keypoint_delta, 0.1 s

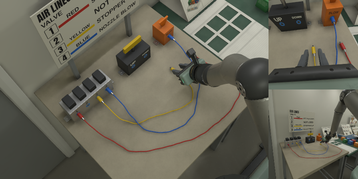R 104 1137 650, -47 70 54, 75 -1 66, 29. Base. Camera 2026, -6 89 44, 100 7 0

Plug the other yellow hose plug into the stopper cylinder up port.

R498506504498500498497500499 B500500500
